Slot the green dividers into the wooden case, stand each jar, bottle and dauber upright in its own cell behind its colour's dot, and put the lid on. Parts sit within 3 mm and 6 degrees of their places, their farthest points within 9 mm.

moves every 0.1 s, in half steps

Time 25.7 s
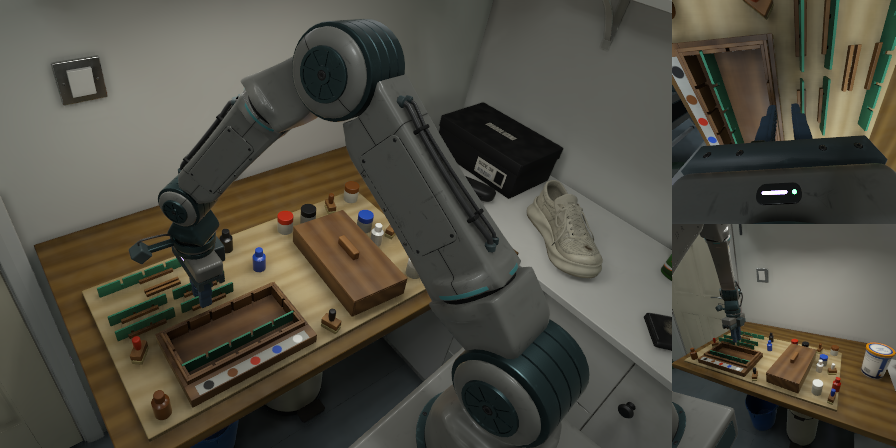C541 R454683404500600501441500581020e510559380

R412502570
R412502570
R416506568
R421508562
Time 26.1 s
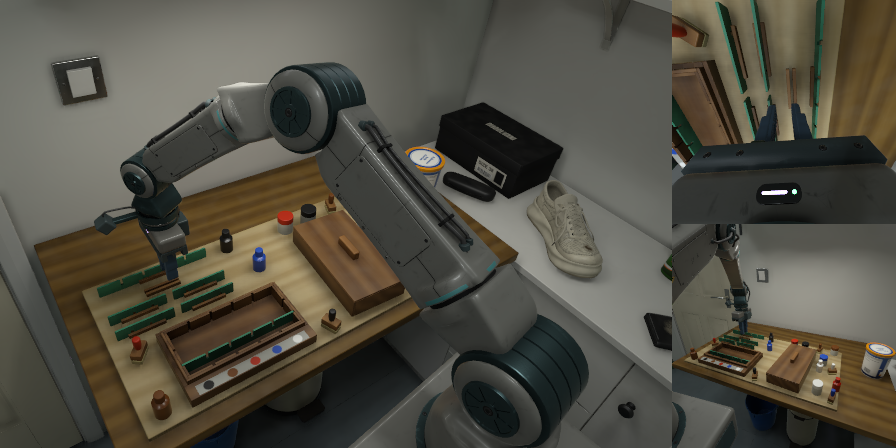C541 R436683419501600500441500581020e501575386

R443512545
R466512528
R484506513
R495502503
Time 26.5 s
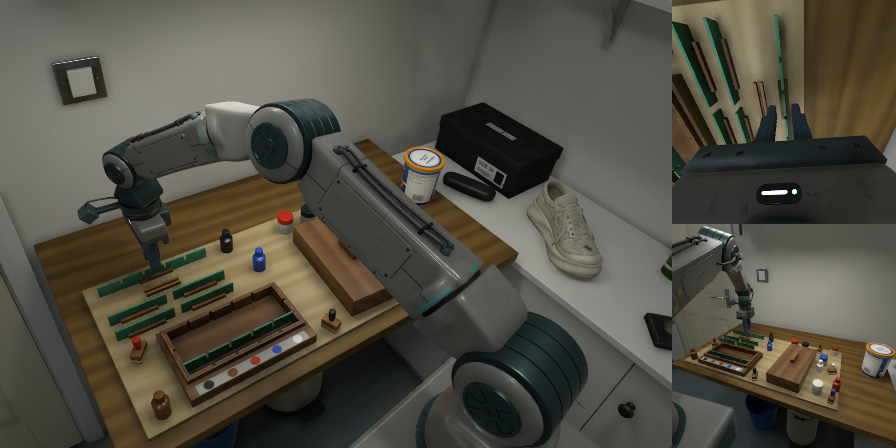C541 R428686426500600501442500581020e496586388

hold
hold
R500518500
R500534500
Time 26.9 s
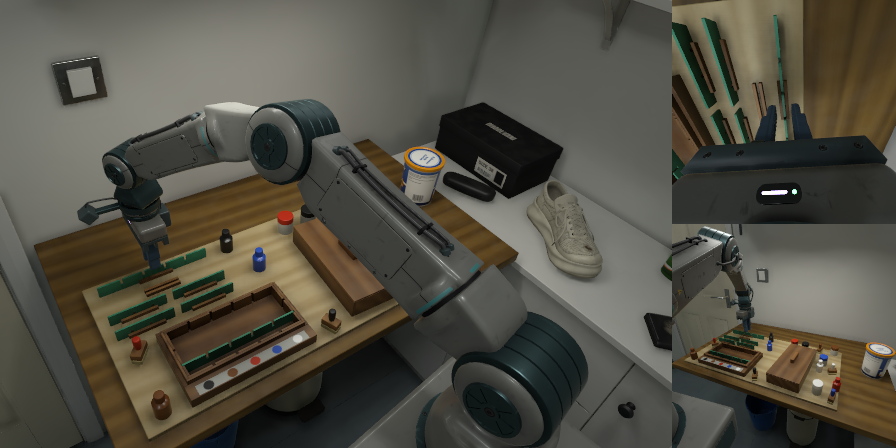C541 R428687426500600501442499581020e496587388

R500536500
R500524500
R501510502
R501504502
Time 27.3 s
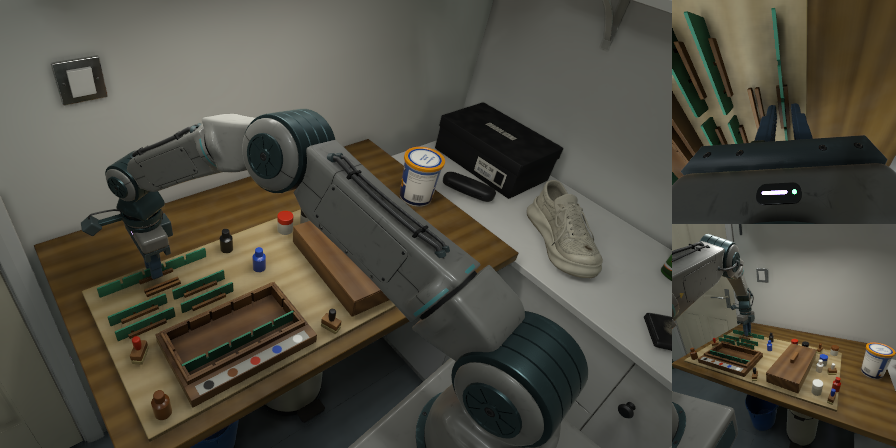C541 R428692426500600501442499581020e495590388

hold
R500500500500500500480
hold
hold
